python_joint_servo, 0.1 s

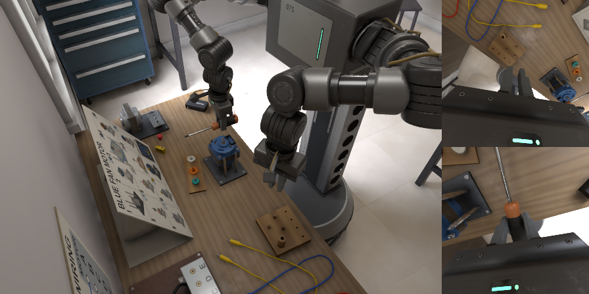R joints 106 5 -124 122 -54 -3 -148, 389 -81 69, 0 1 -100, -17 -98 -1, 31. L joints 123 43 -122 118 -72 17 3, 468 317 212, 0 0 -100, 38 -92 0, 13. Torso joints 699. Base. Camera 819 681 895, -33 -59 -74, -85 53 -5
right.servo_j([1.846, 0.082, -2.161, 2.133, -0.943, -0.051, -2.585])
right.gripper.move(0.031)
left.servo_j([2.154, 0.751, -2.127, 2.054, -1.262, 0.304, 0.055])
left.gripper.move(0.013)
torso.move(0.699)
base.move(0.000, 0.000, 0.000)

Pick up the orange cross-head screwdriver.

right.servo_j([1.889, 0.137, -2.132, 2.172, -0.914, -0.037, -2.488])
right.gripper.move(0.027)
left.servo_j([2.154, 0.754, -2.118, 2.060, -1.254, 0.308, 0.080])
left.gripper.move(0.053)
